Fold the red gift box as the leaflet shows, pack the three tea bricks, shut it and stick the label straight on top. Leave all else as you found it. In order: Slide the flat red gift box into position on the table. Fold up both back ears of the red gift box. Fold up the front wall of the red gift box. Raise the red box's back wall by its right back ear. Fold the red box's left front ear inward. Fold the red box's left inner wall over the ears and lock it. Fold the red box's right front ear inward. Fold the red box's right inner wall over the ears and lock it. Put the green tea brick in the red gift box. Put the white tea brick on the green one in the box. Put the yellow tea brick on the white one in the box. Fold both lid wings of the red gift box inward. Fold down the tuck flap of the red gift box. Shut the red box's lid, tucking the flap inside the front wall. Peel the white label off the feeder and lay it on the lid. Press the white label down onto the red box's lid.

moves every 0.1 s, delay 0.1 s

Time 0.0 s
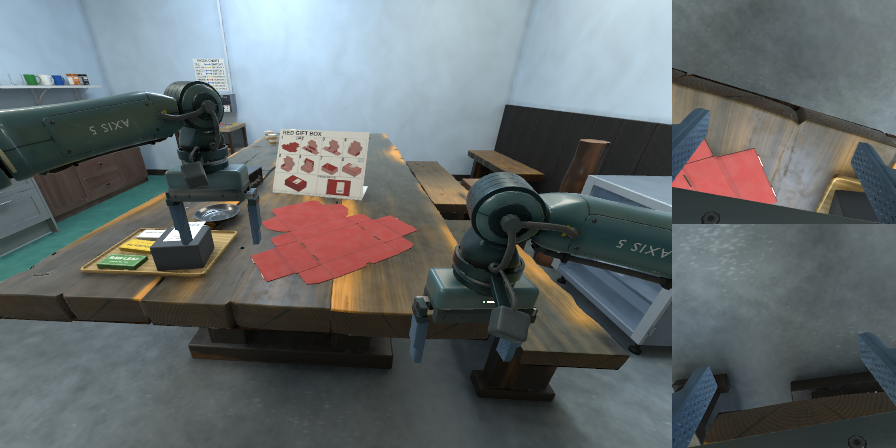C527 R542585314500600499400500499110e611541288 L449563355499600500400499498110e407520294 E499526

hold
B503501499
B510503497
B520505493
B531508489
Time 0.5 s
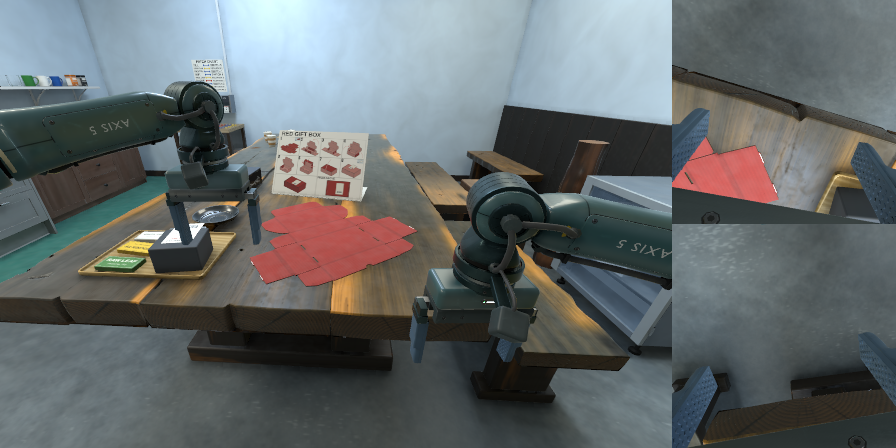C527 R542585314500600499400500499110e611541288 L449563355499600501400499498110e407520295 E499526

B541511486
B549513484
B556514481
B560515480
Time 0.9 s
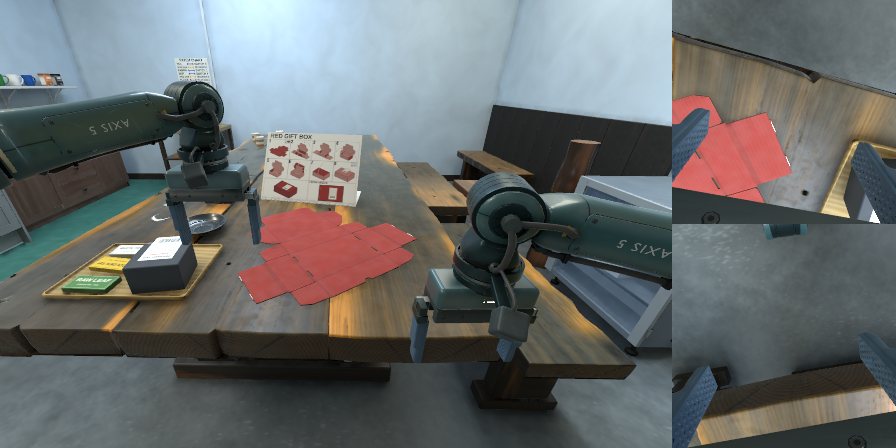C527 R542585314500600499400500499110e611541288 L449563355499600500400499498110e407520294 E499526

B564516478
B566517478
B566517478
B565516478
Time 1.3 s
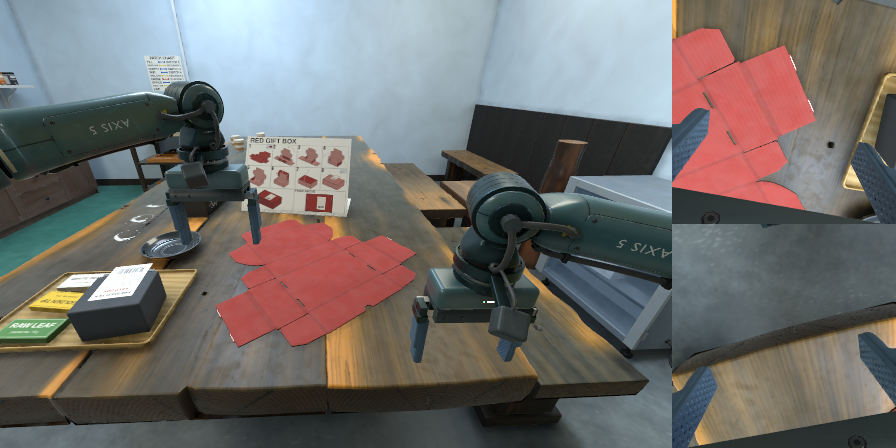C527 R542585314500600499400500499110e611541288 L449563355499600500400499498110e407520294 E499526

B561515479
B556514481
B550513483
B542511485
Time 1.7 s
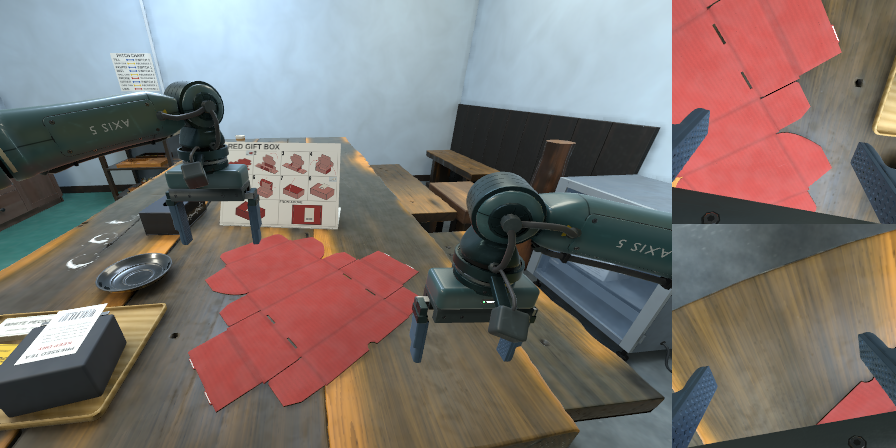C527 R542585314500600499400500499110e611541288 L449563355499600500400499498110e407520294 E499526

B534509488
B524506492
B514504495
hold
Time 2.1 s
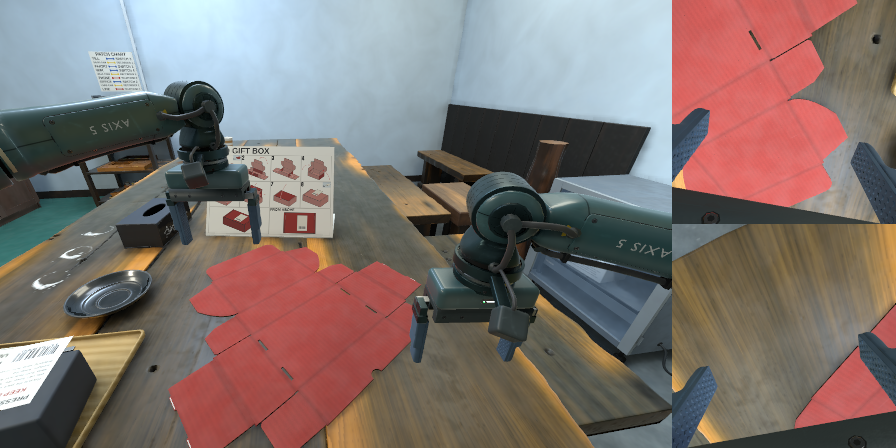C527 R542585314500600499400500499110e611541287 L449563355499600500400499498110e407520294 E499526

hold
hold
hold
hold
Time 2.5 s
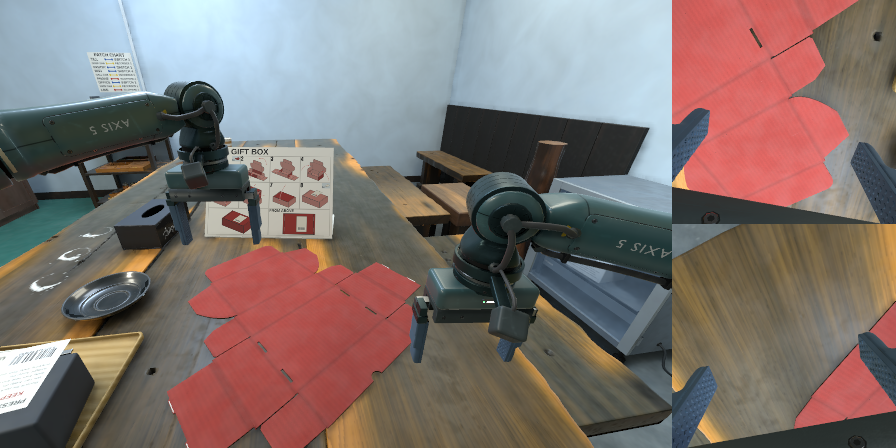C527 R542585314500600499400500499110e611541288 L449563355499600500400499498110e407520294 E499526

hold
E501501
E513514
E537539
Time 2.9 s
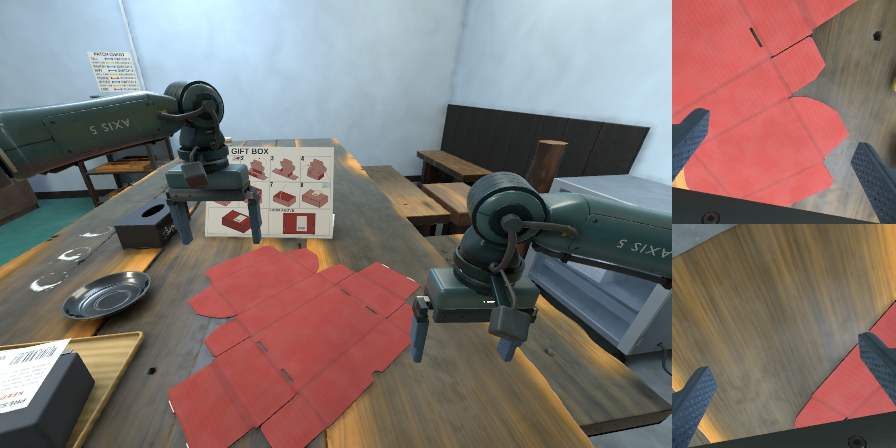C527 R543585314500600499400500500110e612540287 L451563356499600500400499499110e408520295 E500527

E562565
E573576
E561565
hold
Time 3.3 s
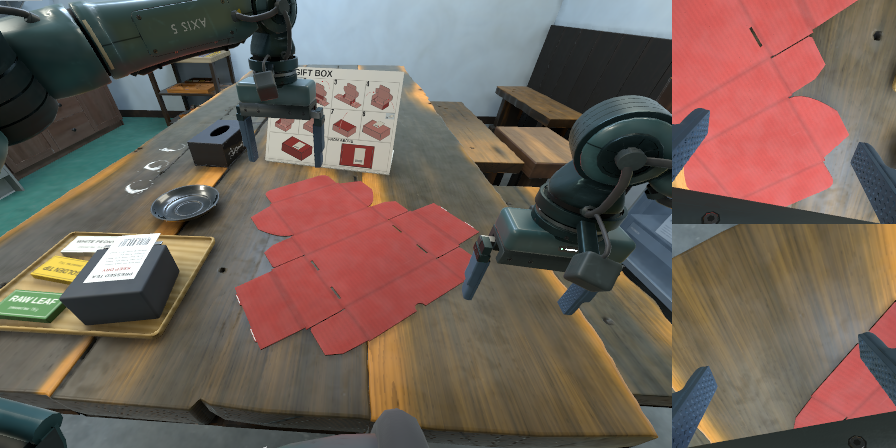C543 R564579301500600499403500526110e624534257 L486557366500600501403499525110e429514319 E515543

hold
hold
hold
hold
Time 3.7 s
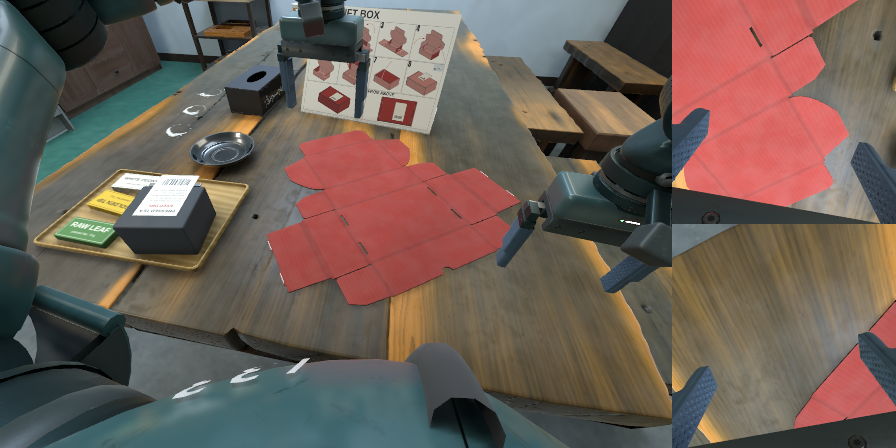C547 R569577298500600499405500532110e625533250 L494555367500600501405499531110e435512323 E518547

hold
hold
hold
L502501499499499499500
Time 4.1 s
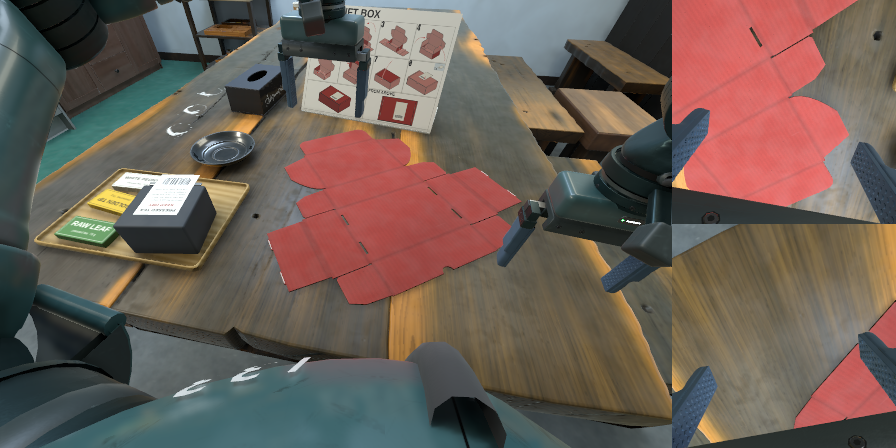C547 R569577298500600499405500532110e625533250 L494555367500600501405499531110e435512323 E518547

L506503496498498497500
L510505493497496495500
L513506491495494493500
L517507488493493492500e500505502
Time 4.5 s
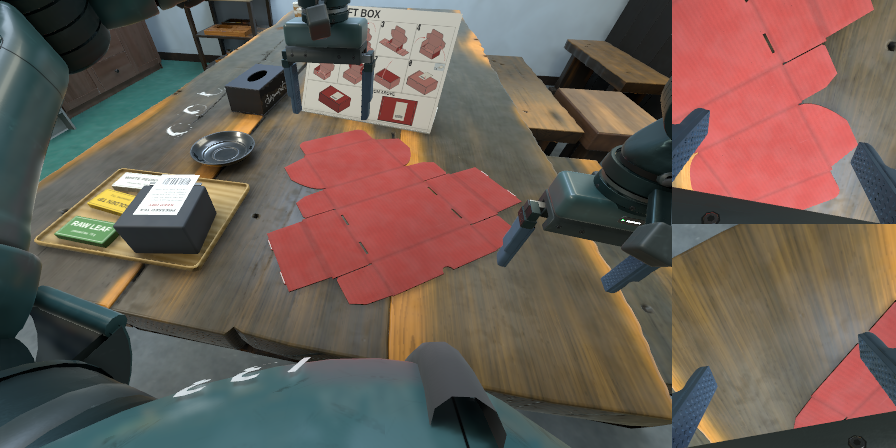C547 R569577298500600499405500532110e625533250 L498557364506600496403507525110e434514324 E518547

L522507484490491490500e500505502
L526507481488489488500e499509503
L528505479485486487500e497509502
L531503475482484486500
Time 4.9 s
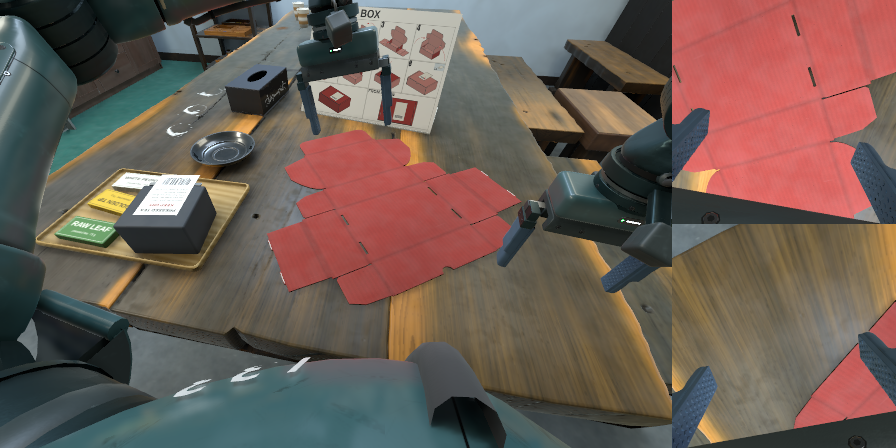C547 R569577298500600499405500532110e625533250 L509560357525595482404526506110e434517325 E518547

L533500473479482486500
L535496472475480486500
L535490472471478487500e497514503
L534484473466477488500e496514502
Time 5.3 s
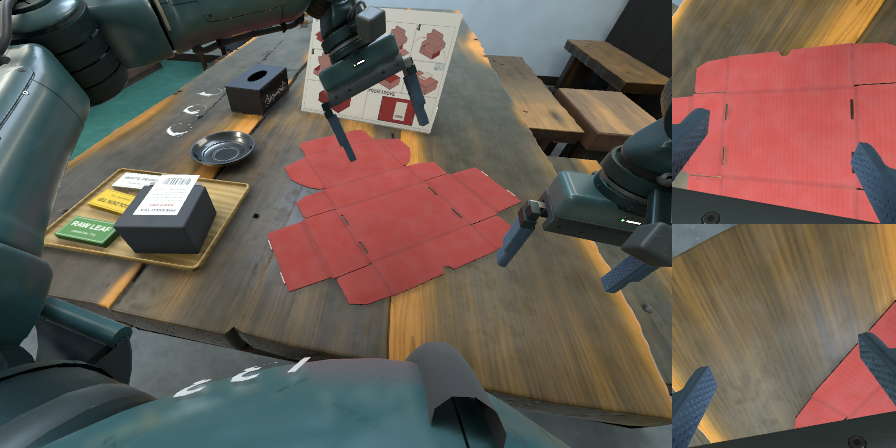C547 R569577298500600499405500532110e625533250 L524558345551577462415540467110e432523326 E518547

L533479475462476489500e494517502
L531474480457476491500e495518502
L528469485452476493500
L524467492447477496500
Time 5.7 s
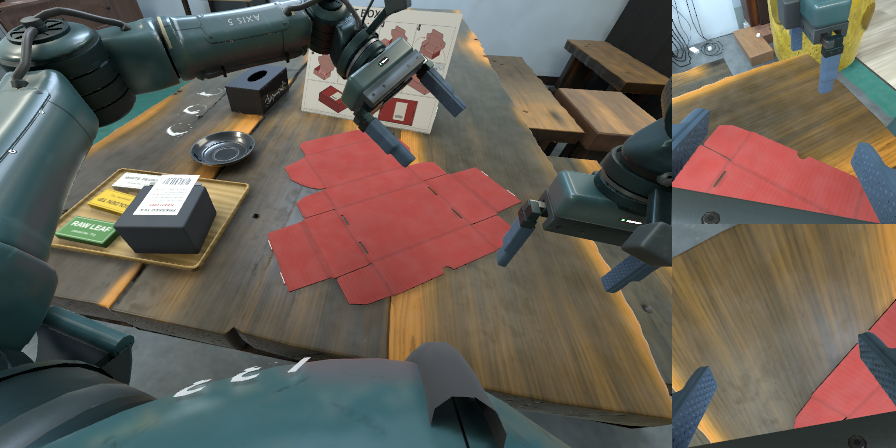C547 R569577298500600499405500532110e625533250 L537548336576540448439514422110e431531327 E518547

L521465500443478498500
L518467509441480500500
Re500499500 L516471517437482502500e495516499
L513477523435485503500e495514499
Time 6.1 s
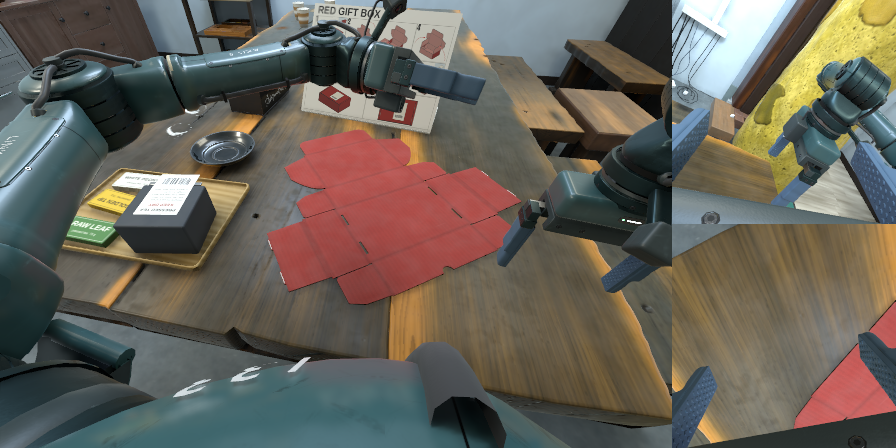C547 R569577298500600499405500532110e625533250 L545534339591496459465442426110e429539327 E518547

L511485529432487504500e496513499
L509495532431489505500
L508505535430490506500
L506514537430490506500
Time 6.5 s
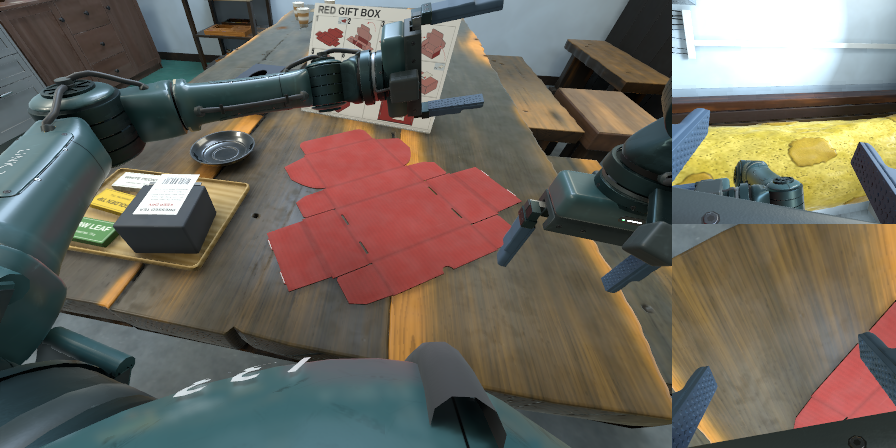C547 R569577298500600499405500532110e625533250 L549531352597477492478403508110e427543327 E518547

L505521538433488507500
L503527538436486508500
L499529534442484509500
L495531529447482509500e502491501
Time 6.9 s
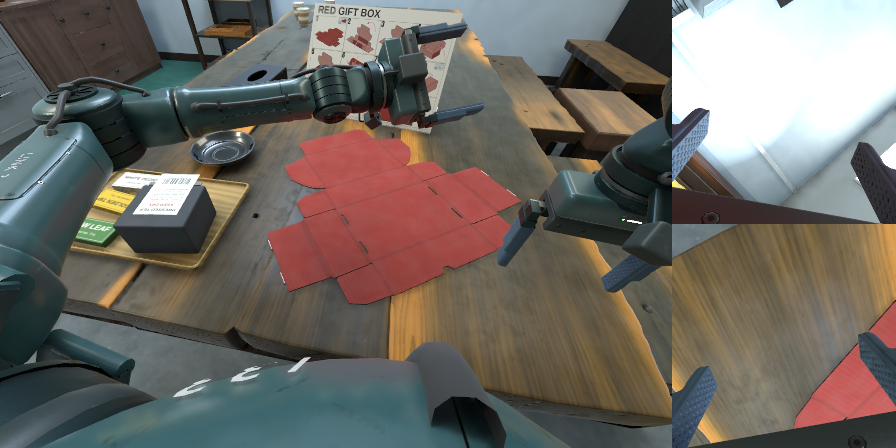C547 R569577298500600499405500532110e625533250 L550541368596497527476447581110e427543327 E518547

L491531522451481509500e502490501
L486532516453479509500e502490501
Re500499500 L482533509454478509500e503488501
L479533502457477509500e502486500
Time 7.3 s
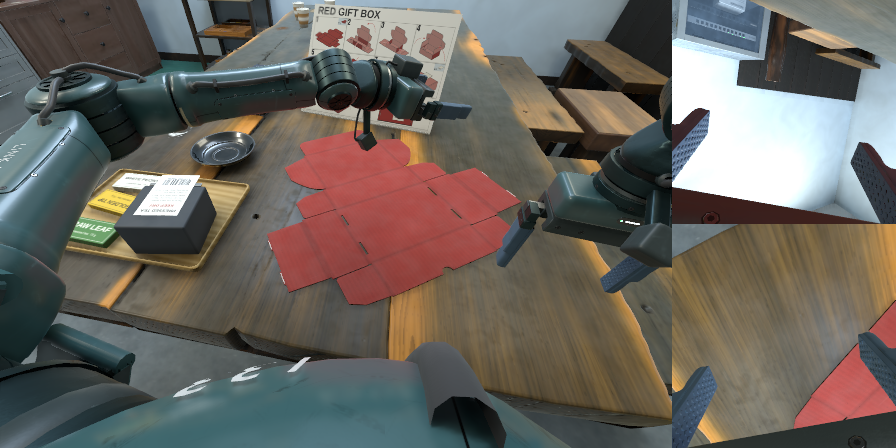C547 R569578298500600499405500532110e625533250 L545555375583534543452506587110e428539327 E518547

L477532496460477509500e502489500
L475528490463476509500e503488500
L472525485465476510500
L471522482468476511500
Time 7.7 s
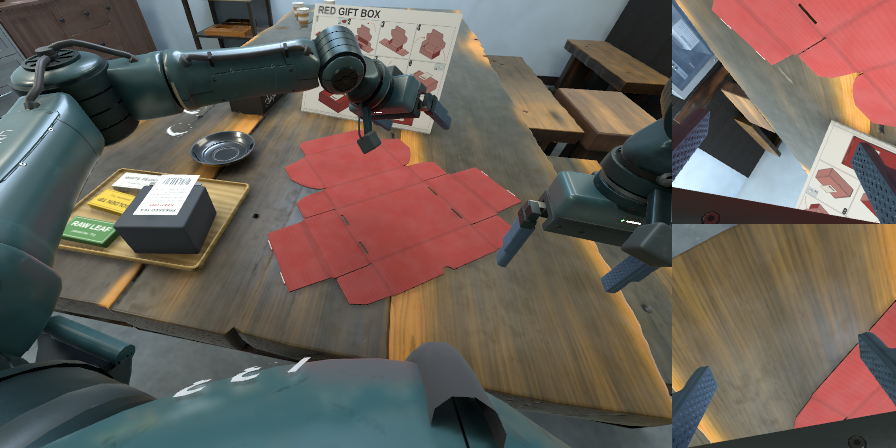C547 R569577298500600499405500532110e625533250 L534567372562568540424539551110e429534327 E518547

L471518480472477512500
L470515477475478513500
L471510476477479513500
L472507477480480513500
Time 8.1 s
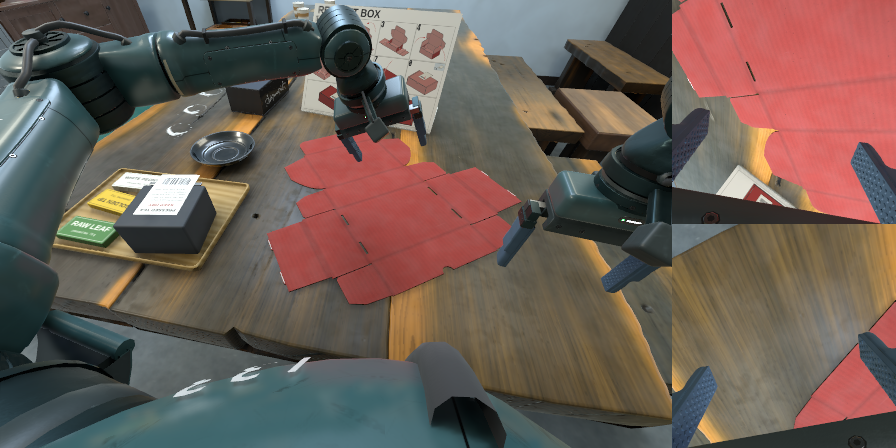C547 R569577298500600499405500532110e625533250 L522574362537589526407536507110e430530327 E518547

L473504478483481512500
L475502479486484512500
L477500481488486512500
L480498483490487511500
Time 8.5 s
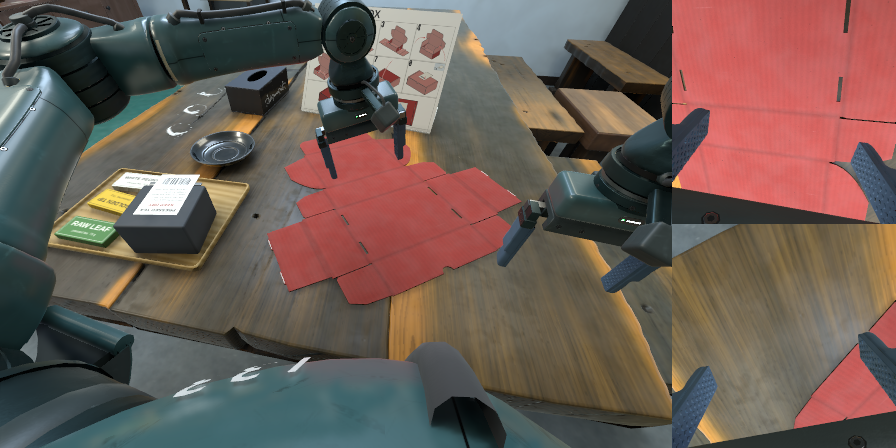C547 R569577298500600499405500532110e625533250 L511575353516598511404518477110e431527327 E518547

L482497485491489509500
L485497487493491508500
L488497490495493507500
L491498493497495505500
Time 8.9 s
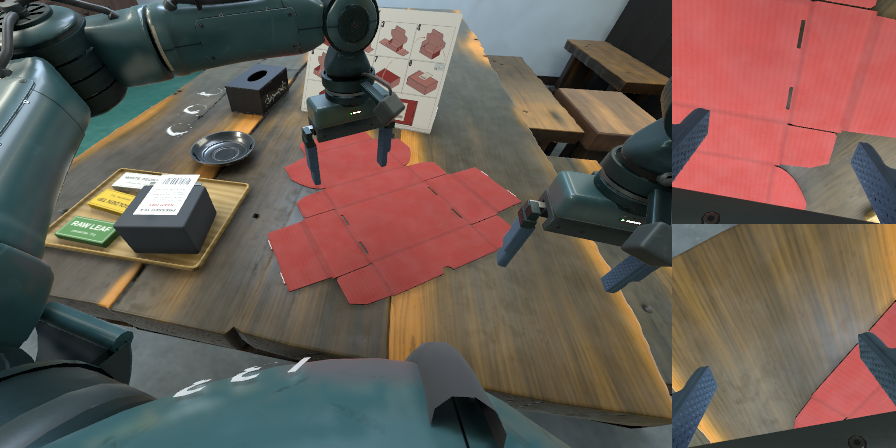C547 R569577298500600499405500532110e625533250 L505573347503600502408504462110e431525326 E518547

L494499495498497503500
L497499497498498502500
hold
hold
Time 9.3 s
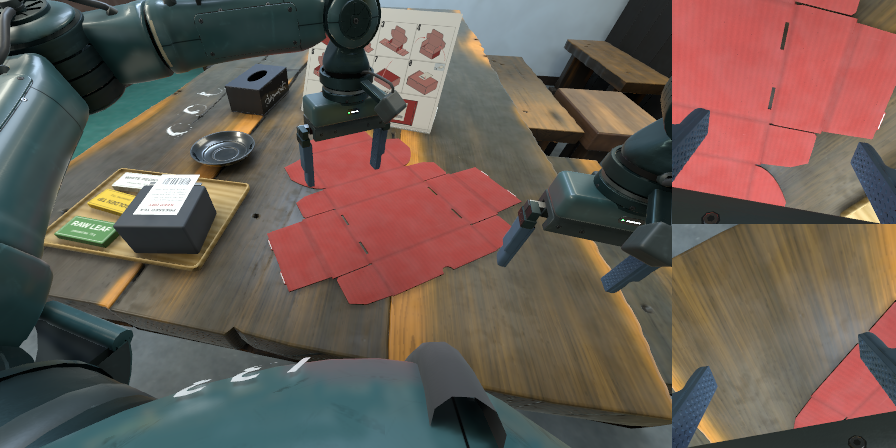C547 R569577298500600499405500532110e625533250 L503573346500600500409500459110e431525326 E518547

hold
R498508525500496500491 L500511501501500500490
R496515551500491500481 L500521501501500500480
R495520562500489500500 L499526501
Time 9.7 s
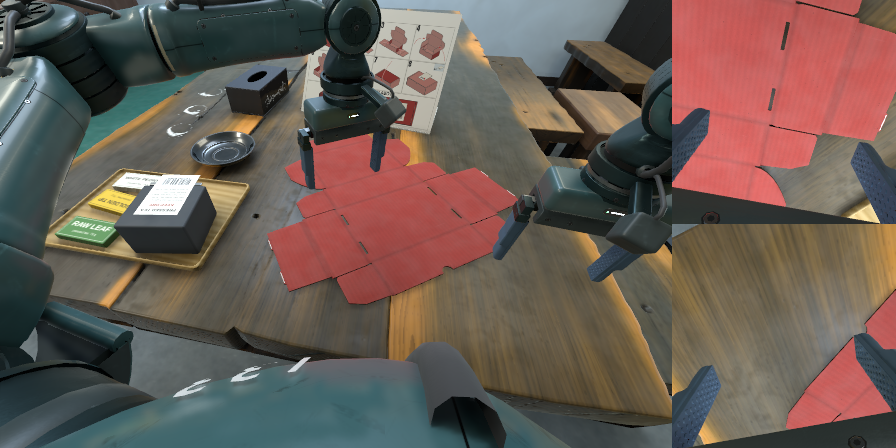C547 R568580308500600499403500526095e621534257 L503577346500600500409500459101e431527327 E518547

R495519561501490500487 L500525500500500500479
R495519561501490500500 L500525499
R495519561501489499490 L500525500500501499488
R495520562501489499500 L500528500
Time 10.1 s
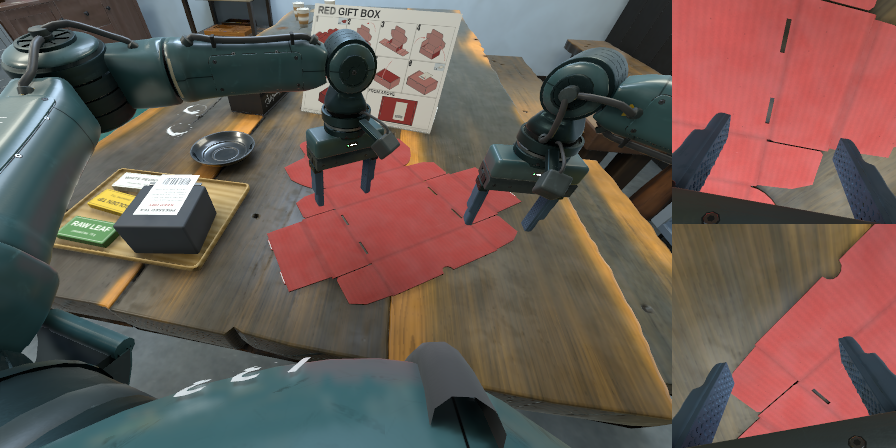C547 R566589334500600499401500511073e608538273 L503588346500600500409500459072e430532327 E518547

R496521557501490500497 L500530500500500500500
R497529542501493500500 L500531500e501512501
R498536525501496499500 L501530501e502511501
R500531511 L501525500e503509501
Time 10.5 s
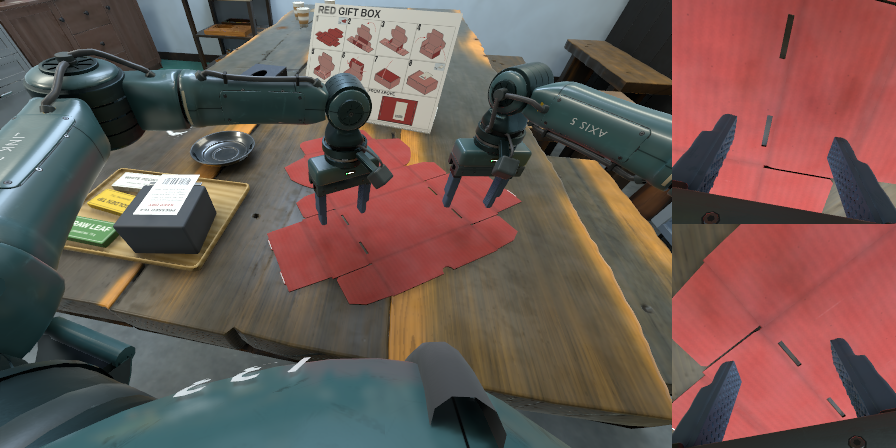C547 R564601352500600499400500500070e594543284 L503601346500600500409500459071e431538328 E518547

R500521504501499500500 L500518500
R500510501 L499510500
R500503500
hold
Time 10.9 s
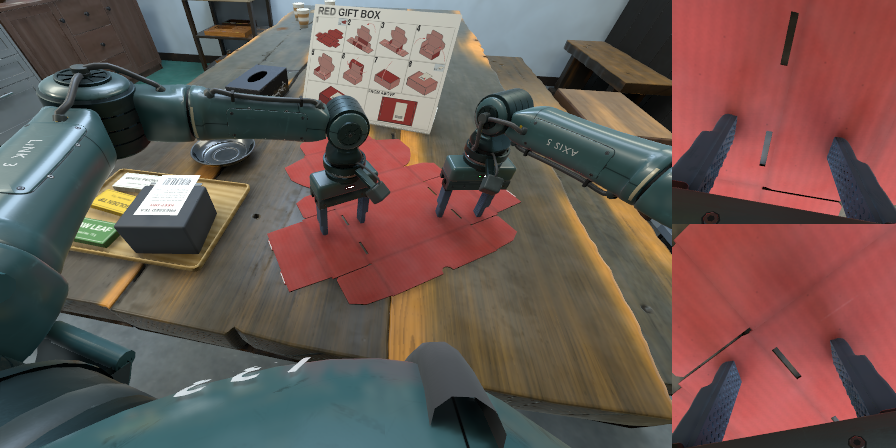C547 R564606353500600500400500499070e593546284 L503605346501600501409501459071e431539328 E518547

hold
R500502500
R500504500
R501504495500503500500 L500504500500502500500
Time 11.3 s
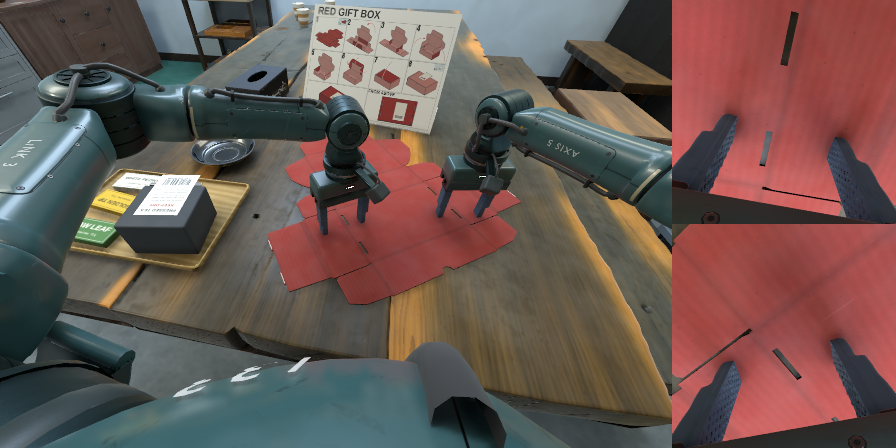C547 R564606353500600500400500500070e593546284 L503605346501600501409501459071e431539328 E518547

R502504490500505500500 L500504501500505500500
R502504484499507500500 L500504501499508501500
R503504481499509500500 L501504502499509500500
R503505480499510500500 L502504502500510500500
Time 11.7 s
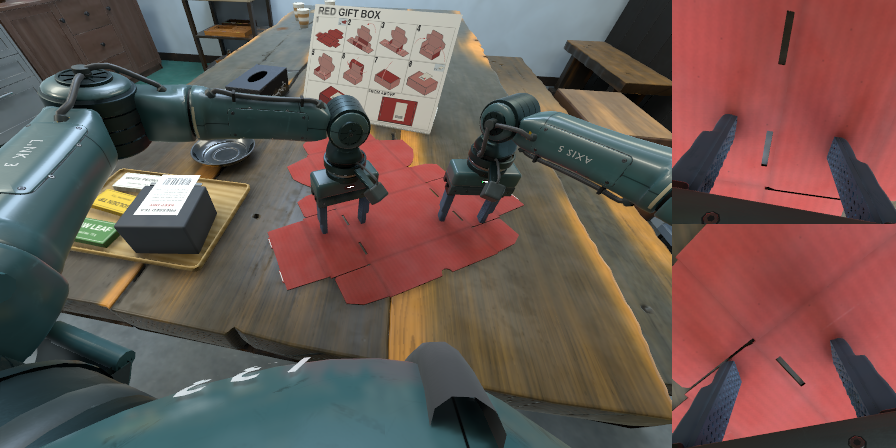C547 R565606348500600501400500509070e599546281 L503605347501600501405501468071e432539328 E518547

R502504479499511500500 L502504502500511500500
R501505477499511500500 L503504503499512500500
R501505477499512500500 L503504504499512500500
R500505477498512500500 L504504504500512500500
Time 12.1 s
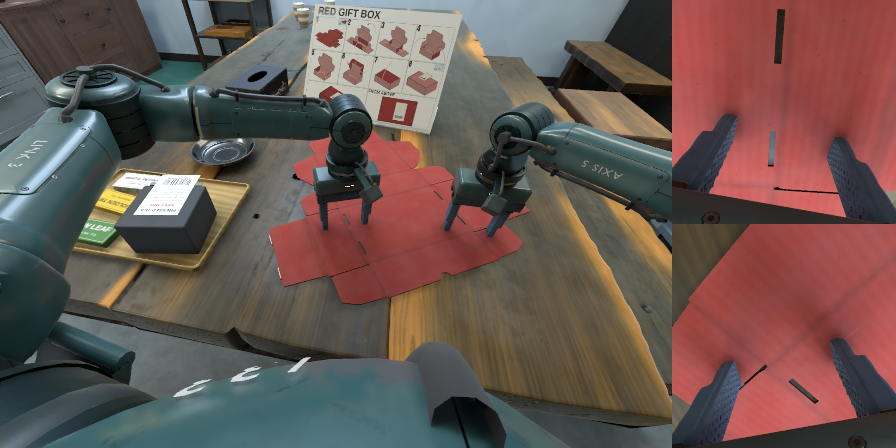C547 R566606339500600502403500525070e606546275 L505605348501600500401501484071e433540328 E518547

R499505477498512501500 L504504505500512500500
R498505477499513501500e513499488 L505504506500513500500
R498505477499513500500 L506504506500513500500
R497505478498513500500 L506504506500513500500
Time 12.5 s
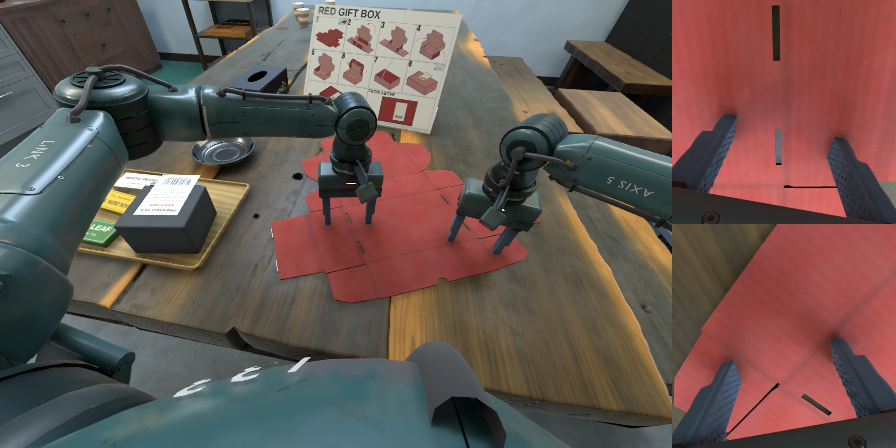C547 R565606330501600502409500542070e611546271 L506605350500600501400500502072e435540329 E518547

R496505480498512501500 L506504507500513500500
R495505482498512501500 L506504507500512500500
R494505484499511501500 L506504507500511500500
R494505486499510501500 L506504507499510500500e509498502
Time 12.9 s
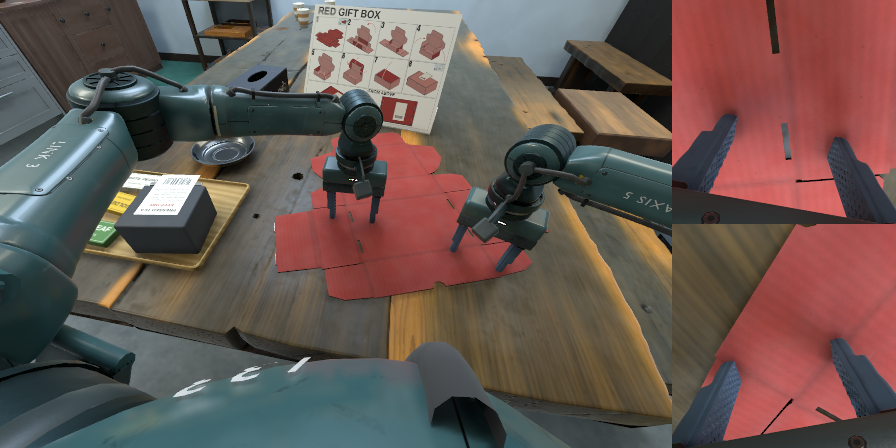C547 R563606324500600501418500557070e614546268 L509605353500600501402500519071e438541329 E518547

R495505488499509501500 L506504507499510500500
R495505490499508501500 L506504507500508500500
R495505492499507501500 L504504506500507500500
R496505495 L503504504
